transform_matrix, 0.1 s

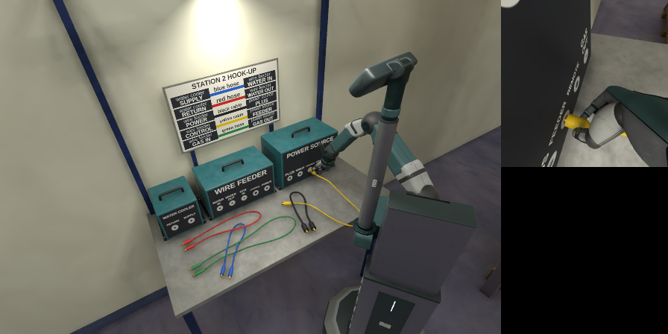R 428 506 928, -11 75 -65, 55 -50 -67, 8, tips 15 32 123, 15 63 125, 6 45 62. Base. Camera -875 186 1977, 69 41 -59, 44 -89 -10
matrix: 0.828 0.549 -0.113 0.428 0.431 -0.496 0.754 0.506 0.358 -0.673 -0.647 0.928; gripper: 0.008; thumb: 0.015 0.032 0.123; index: 0.015 0.063 0.125; middle: 0.006 0.045 0.062
base: 0.000 0.000 0.000

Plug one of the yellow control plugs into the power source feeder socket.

matrix: 0.826 0.552 -0.108 0.434 0.428 -0.492 0.758 0.518 0.366 -0.673 -0.643 0.931; gripper: 0.000; thumb: 0.021 0.063 0.109; index: 0.022 0.029 0.108
